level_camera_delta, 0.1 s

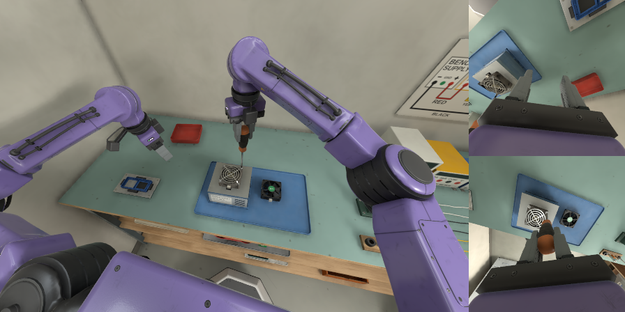R 27 352 380, 0 100 1, 95 -1 33, 29. L -246 435 389, 16 98 13, -63 0 77, 56. Base. Head 16 50. Camera 647, 0 77 64, 100 0 0

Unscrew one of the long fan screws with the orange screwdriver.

R500495500499490501490 L500500500 B500500500
